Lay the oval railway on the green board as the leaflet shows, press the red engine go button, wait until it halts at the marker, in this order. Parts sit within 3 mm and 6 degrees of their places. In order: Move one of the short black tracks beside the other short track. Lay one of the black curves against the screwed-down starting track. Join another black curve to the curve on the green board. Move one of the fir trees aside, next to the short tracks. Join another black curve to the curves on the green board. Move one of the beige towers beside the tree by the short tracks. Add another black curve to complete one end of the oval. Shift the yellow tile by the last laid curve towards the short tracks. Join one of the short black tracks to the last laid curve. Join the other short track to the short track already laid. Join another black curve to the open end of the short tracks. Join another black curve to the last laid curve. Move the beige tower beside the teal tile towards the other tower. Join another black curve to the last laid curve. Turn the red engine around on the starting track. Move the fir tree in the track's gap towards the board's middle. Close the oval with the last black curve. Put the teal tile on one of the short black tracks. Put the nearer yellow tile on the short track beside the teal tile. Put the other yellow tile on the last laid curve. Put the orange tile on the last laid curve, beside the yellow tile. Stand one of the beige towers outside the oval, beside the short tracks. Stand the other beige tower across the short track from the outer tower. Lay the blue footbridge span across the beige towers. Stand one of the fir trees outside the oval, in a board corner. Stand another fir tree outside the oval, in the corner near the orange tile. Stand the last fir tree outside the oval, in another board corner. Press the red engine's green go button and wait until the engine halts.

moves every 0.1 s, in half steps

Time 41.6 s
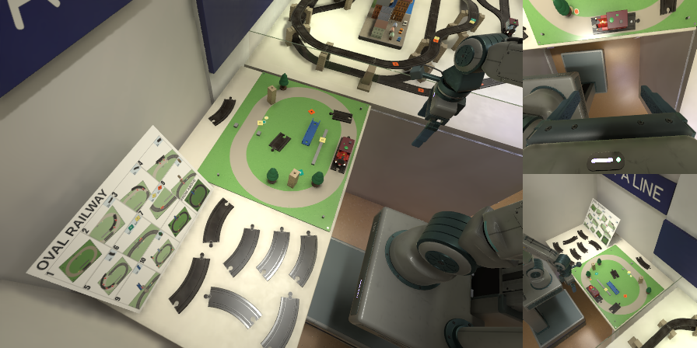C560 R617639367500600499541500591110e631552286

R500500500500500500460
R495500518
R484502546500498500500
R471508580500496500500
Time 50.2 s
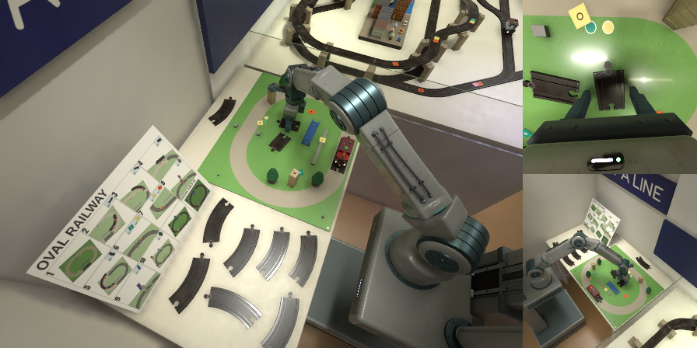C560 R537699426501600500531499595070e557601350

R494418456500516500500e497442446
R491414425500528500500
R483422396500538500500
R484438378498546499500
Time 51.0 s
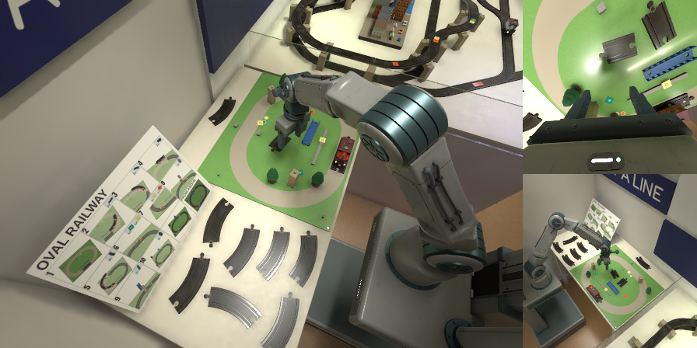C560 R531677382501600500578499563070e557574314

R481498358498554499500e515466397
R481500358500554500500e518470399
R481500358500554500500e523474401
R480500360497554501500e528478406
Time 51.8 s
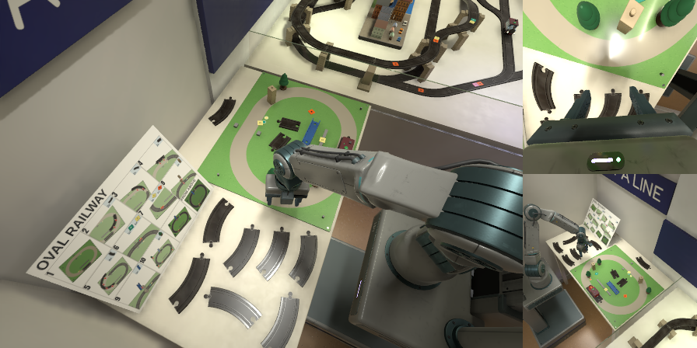C560 R524679325500600500600500493070e567565275

R482536365498552499500e511516413
R482548372498548499500e502526417
R485558392499542502500e490532429
R491564416499534502500
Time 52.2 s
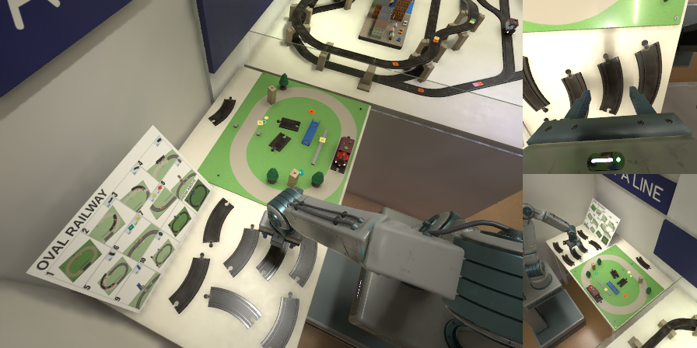C560 R521689301500600500592500461070e568570258

R493562449500520500500
R495554475498508499500
R497532494
R500512500
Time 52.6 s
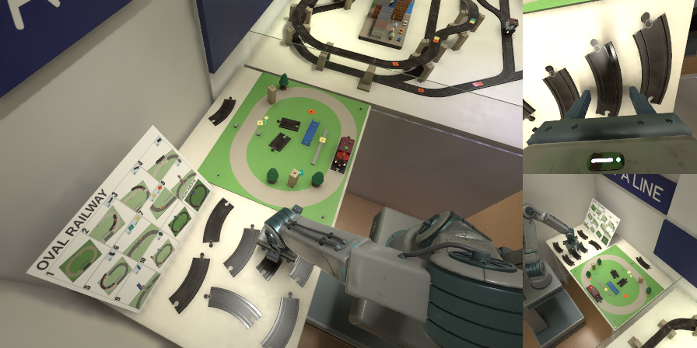C560 R520698296501600500590499456070e563576253

hold
hold
hold
R501508503
R502518505
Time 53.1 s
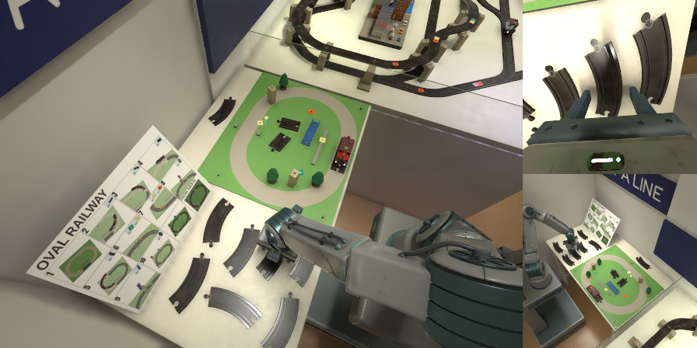C560 R520698296501600500590499456070e562576254

R502522505
R501520503
R502514501
R500510500
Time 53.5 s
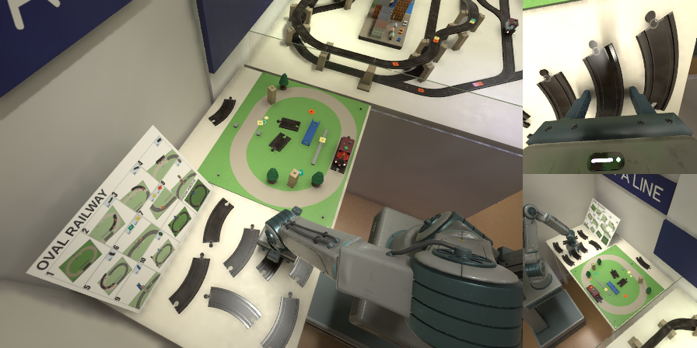C560 R520703297501600500590499456070e559578255

hold
hold
hold
R500500500500502500472
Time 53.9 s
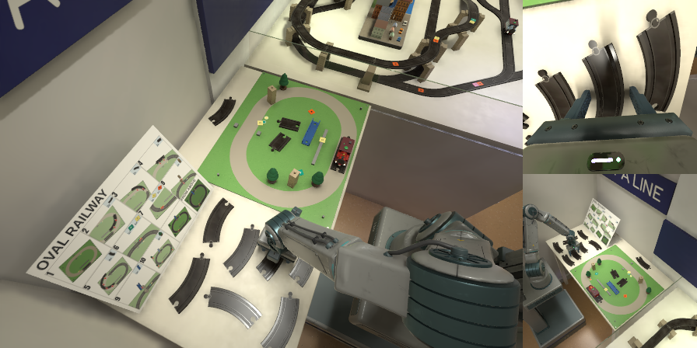C560 R520703297501600500590499456070e559578255

hold
hold
hold
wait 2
R504470505
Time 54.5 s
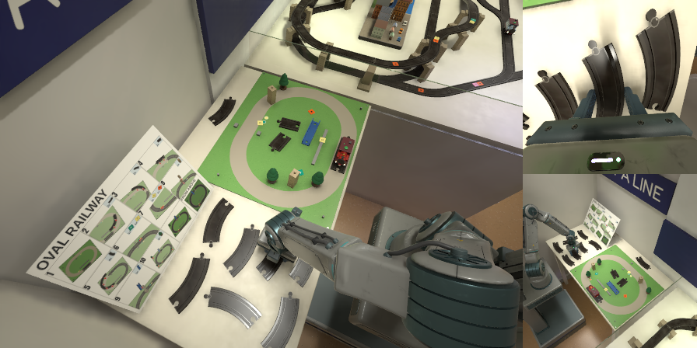C560 R520703297501600500589499455051e559578255

R509440512500498500500
R523416537500496500500e555452516
R538414564500492500500e555450532
R554422590500492500500
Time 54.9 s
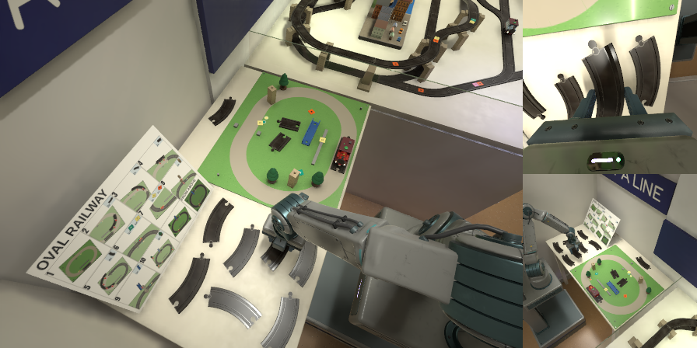C560 R524689304500600500591500458051e569569258

R564436605500490500500
R568452614501490498500
R569464617501488498500
R570474619503488499500
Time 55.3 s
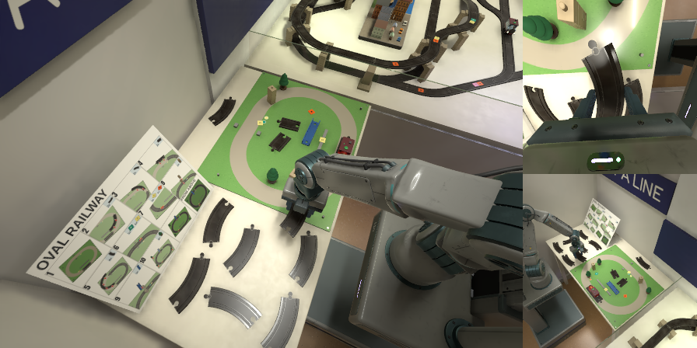C560 R536679322500600499593500463051e576561272

R572482620503488499500e500490568
R573490621501490498500e488498569
R572496620501490498500e481504574
R572500623500488500500e478508579
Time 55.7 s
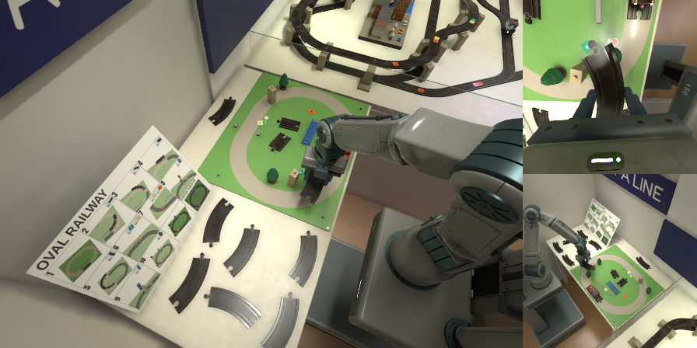C560 R552675350500600499596499472051e575560287

R573500621502488501500
R572500620503488499500
R572500620503488499500
R572500620501488498500
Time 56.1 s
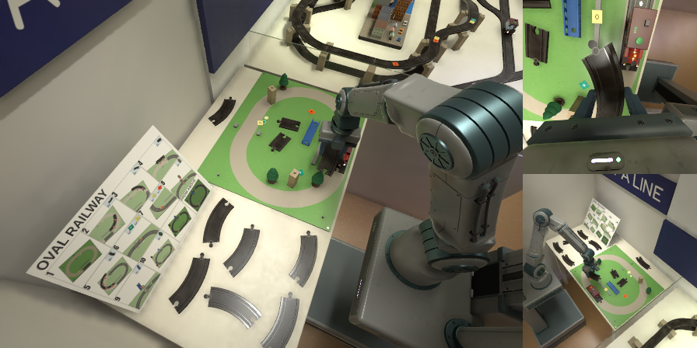C560 R566676374500600500598499481051e571563304

R573500621500488500500
R574500619500488500500e493534598
R574500619502490501500e499538599
R572500620502490501500e506542599
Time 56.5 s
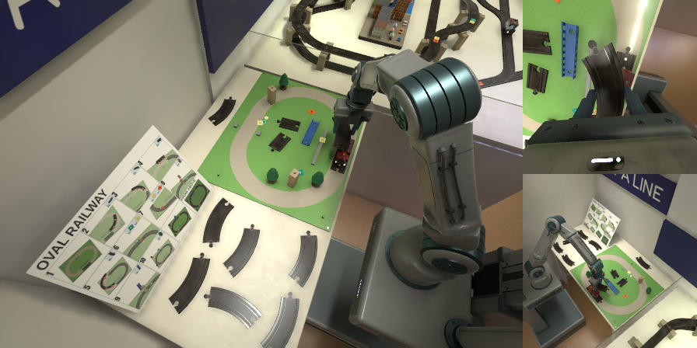C560 R579676395500600499599499488051e570570325

R571504617503488499500
R565530607502488501500
R556560594502490501500
R541584567
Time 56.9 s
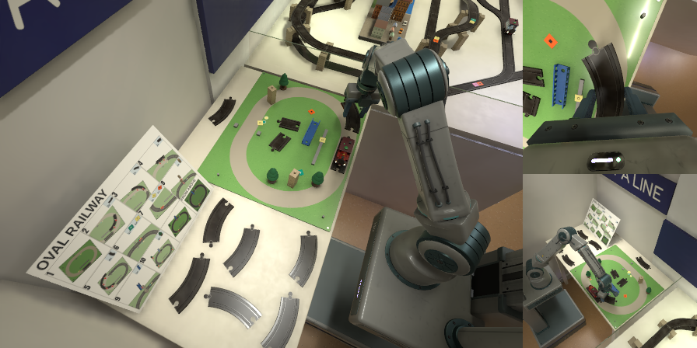C560 R594681420500600499600500496051e573581346

R524590540501498498500
R508580518
R502562505
R499534502502500501500e493520512
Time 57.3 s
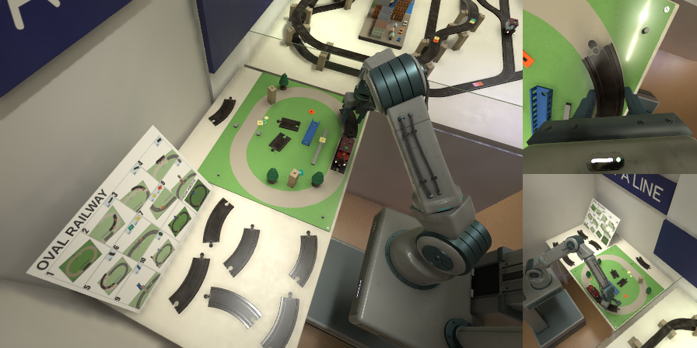C560 R598697426501600499600499497051e574590356

hold
hold
R499500497
hold
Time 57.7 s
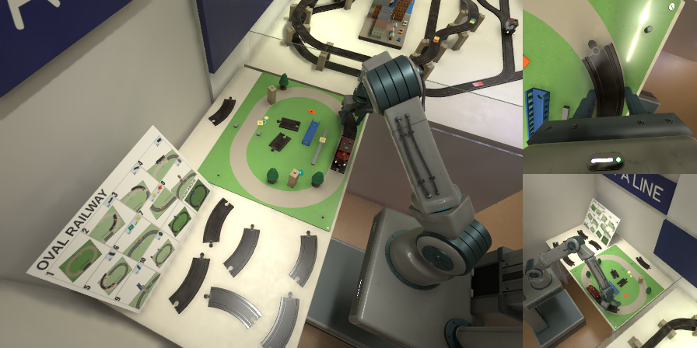C560 R597699425500600500600500497051e573591356

R500502500
R499506502497498501500
R500508500
R500508500
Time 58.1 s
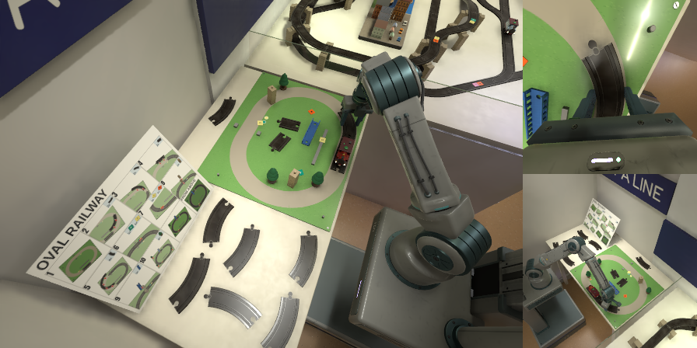C560 R597700425500600498600500498051e573592357

R502506501
R502508501
R500508500
R499508497498500499500
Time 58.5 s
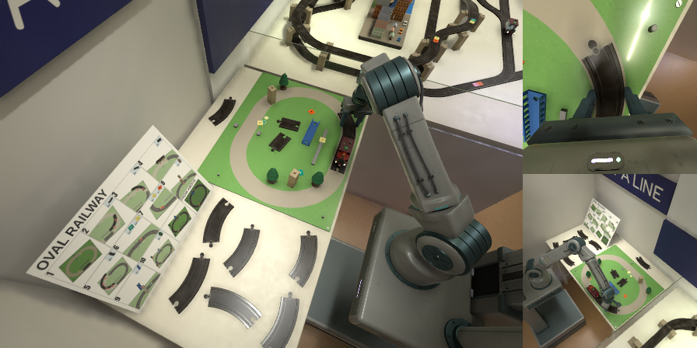C560 R597702426500600499600500498051e573593358

hold
hold
R499504497498500499519
hold
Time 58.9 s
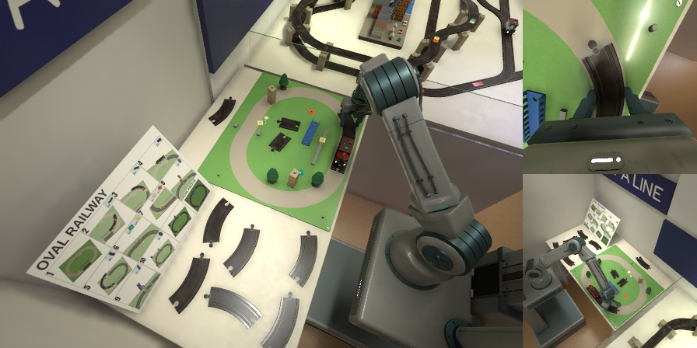C560 R597702425501600498600499498051e573593358

hold
hold
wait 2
R499472497
R493444492
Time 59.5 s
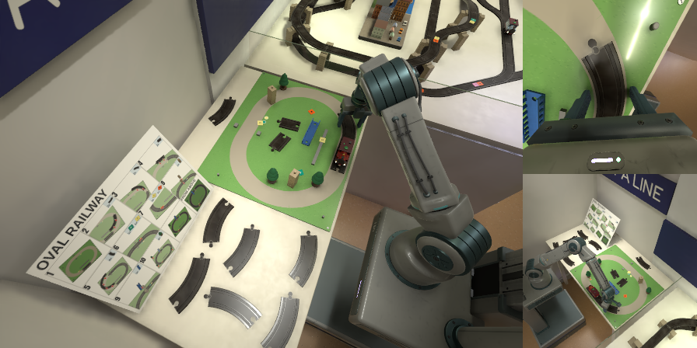C560 R597701425501600497600499498070e573593357

R478422477502502501500
R461420459500506500500
R449428443500508500500
R438442433500508500500
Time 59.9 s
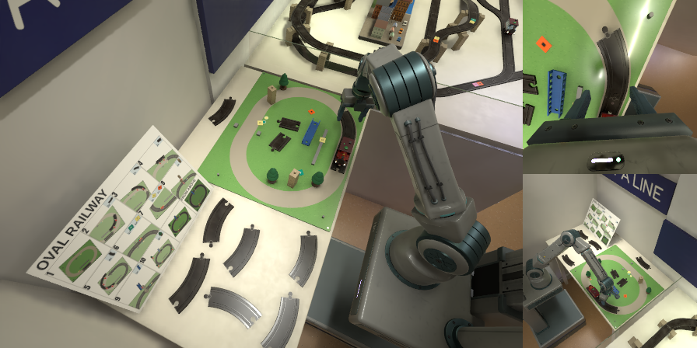C560 R591685418501600498600499495070e571582345

R431458425500508500500e474456418
R428468418500510500500e473462415
R424478409500510500500e477464413
R423484402499510502500e486464408
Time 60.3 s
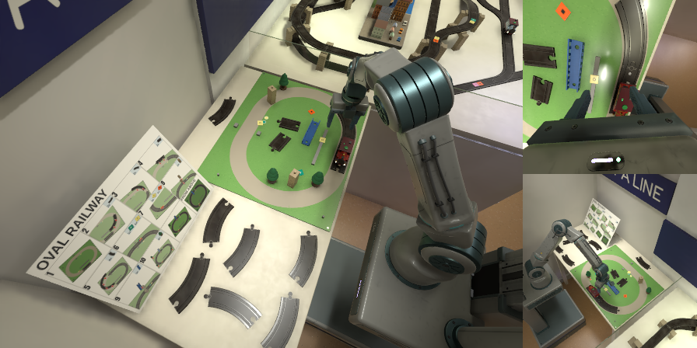C560 R576678402500600499599500488070e566573328

R421492389497508501500
R421496380498508499500
R422498370500510500500
R424498362500510500500
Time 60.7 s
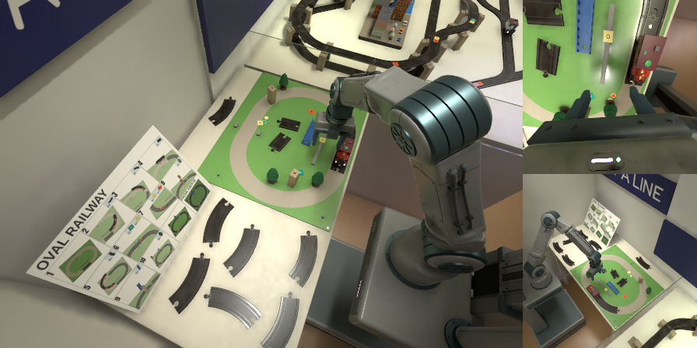C560 R561677378500600499598500482070e567566308

R433500350500510500500e526470392
R437502343500510500500e535474392
R446506335500508500500e546476398
R455510330500508500500e553480406
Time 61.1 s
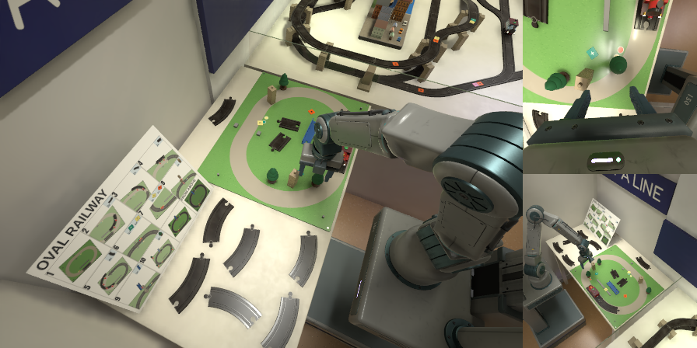C560 R548678347500600500597500475070e574560286

R467518333497510501500e553486415
R477524336497510501500e546494423
R487534343500508500500
R494542354500508500500
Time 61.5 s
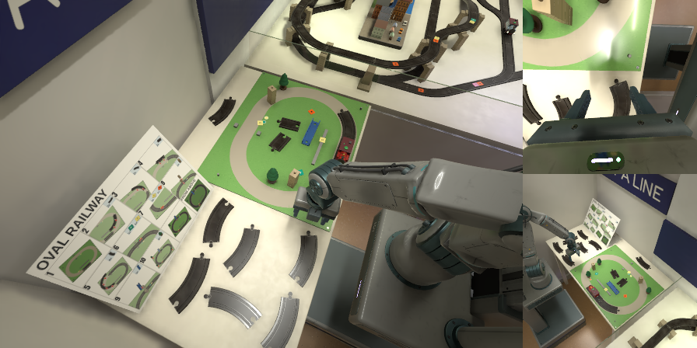C560 R543682314500600501595500469070e583559269

R499554379
R503560411497506501500
R502560446
R501554473
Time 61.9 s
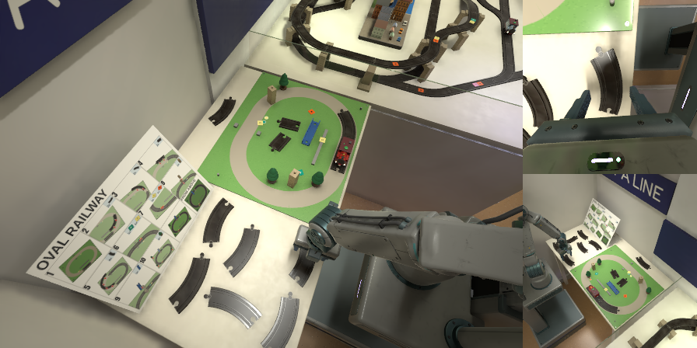C560 R544694295500600501594500465070e581562261

R500534491
R501512498500500500500
R500500500
hold
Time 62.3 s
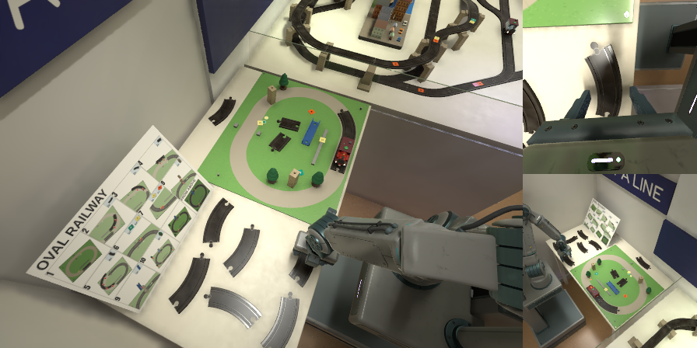C560 R544698294500600501594500465070e577564260

hold
hold
R500508500
R500518500
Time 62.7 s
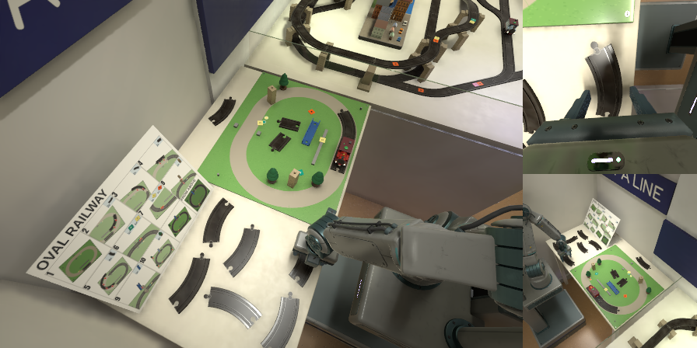C560 R544698294500600500594500465070e576565261

R500524500
R500522500
R500516500
R500510500
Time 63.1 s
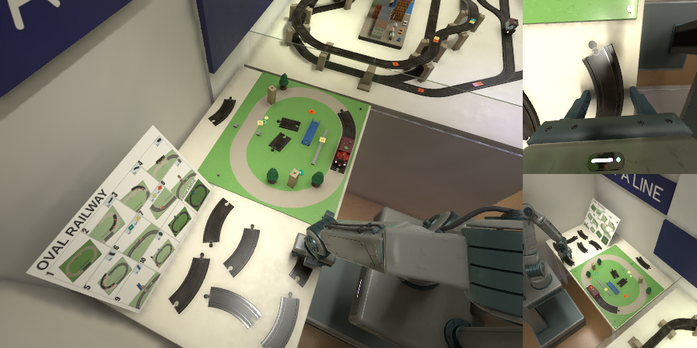C560 R544703294500600501594500465070e571567261

R500504500
hold
hold
R500500500500500500472
hold
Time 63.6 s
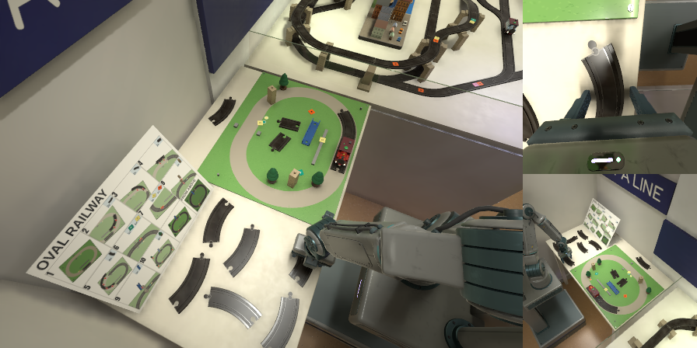C560 R544703294500600500594500465062e571567262

hold
hold
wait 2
R500470504
R500440513500498500500
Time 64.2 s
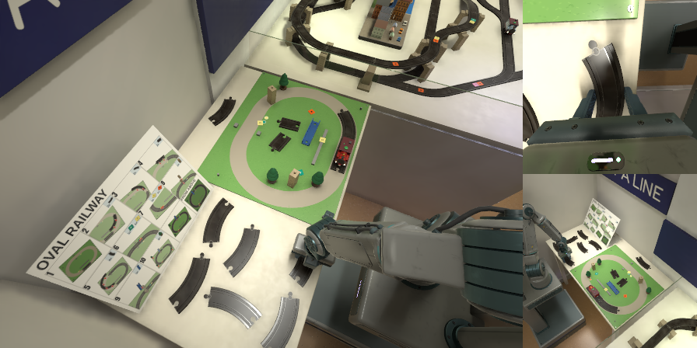C560 R544703294500600500594500465051e572566261

R501412541499492502500e572460514
R499408574500486500500e563462534
R499416608501480498500e541470554
R500430632501478498500e513480564
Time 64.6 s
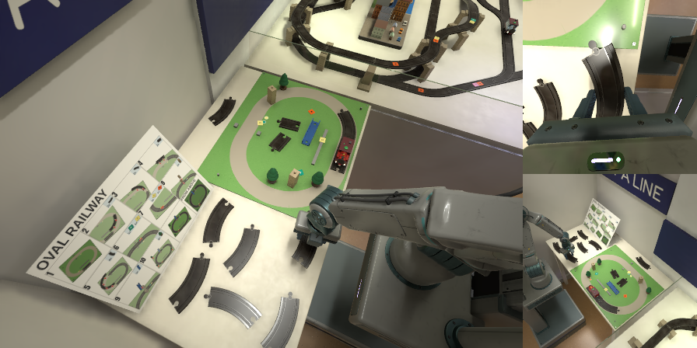C560 R543684307500600500596500474051e585558268

R505446648501476498500e486490568
R509460657500476500500e468500569
R516474661500474500500
R519482663503474499500
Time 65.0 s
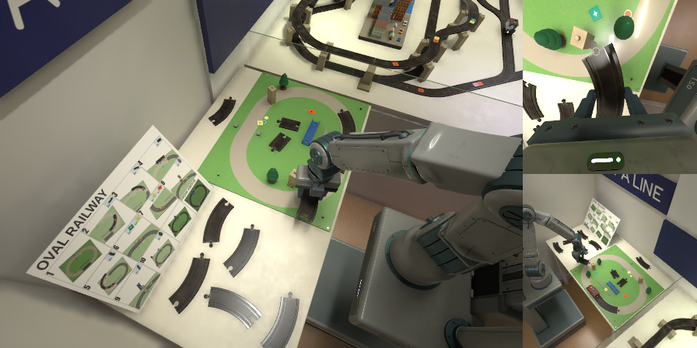C560 R544676333500600499599500488051e580558282

R527490662503474499500
R531496662502474501500
R536500662500474500500e448536601
R542500659500474500500e456540603
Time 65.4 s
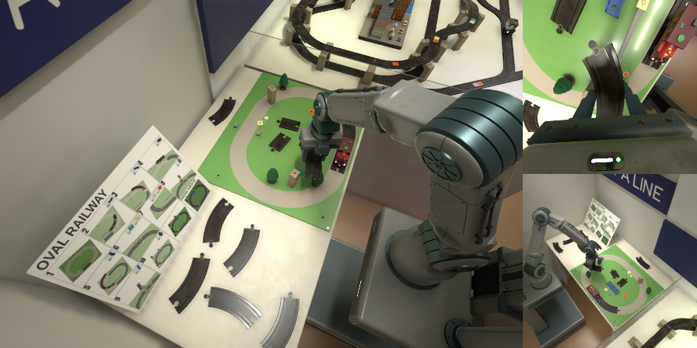C560 R550674370500600499600500509051e569564301

R544500651502474501500e470542607
R548500648502474501500
R549500642502474501500
R550500636503474499500
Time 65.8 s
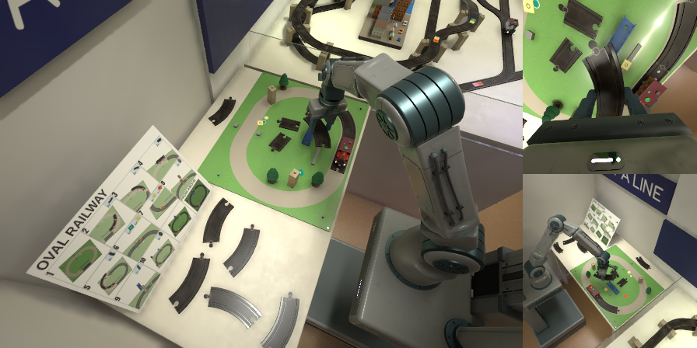C560 R559674399500600499596500527051e565572323

R549500628503474499500
R550500622502474501500e516552597
R550506618502474501500
R548512614502472501500
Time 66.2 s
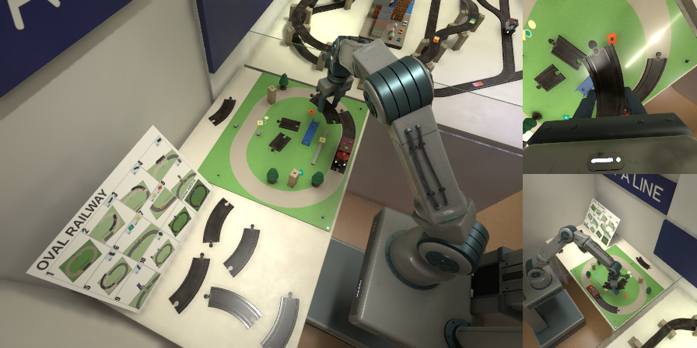C560 R569675425500600499590500544051e568583343

R546520609502474501500
R546530604500474500500
R543542598502476501500
R539554592503476499500
